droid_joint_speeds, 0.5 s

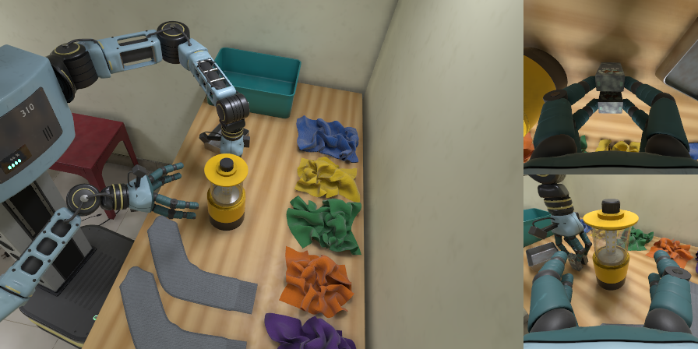R joints 50 31 -72 126 5 -50 144, 468 93 165, 68 69 -26, 71 -70 0, 112, tips 19 -66 131, 19 66 131, -19 66 131, -19 -66 131. L joints 95 59 -101 95 92 -83 -33, 500 301 60, 0 0 -100, -35 94 0, 29, tips 19 22 130, 19 -23 131, -19 -23 131, -19 22 131. Torso joints 620. Base. Camera 796 -346 847, -19 63 -75, 92 38 8

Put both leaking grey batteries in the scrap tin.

[0.00, 0.00, 0.00, 0.00, 0.00, 0.00, 0.00, 0.00, 0.000, 0.000, 0.000, 0.000, 0.000, 0.000, 0.000, 0.000, 0.000, 0.000, 0.000, 0.000, 0.11, 0.12, 0.05, 0.07, 0.05, -0.15, -0.05, 0.87, 0.000, 0.000, 0.000, 0.000, 0.000, 0.000, 0.000, 0.000, 0.000, 0.000, 0.000, 0.000, 0.000, 0.000, 0.000, 0.000]
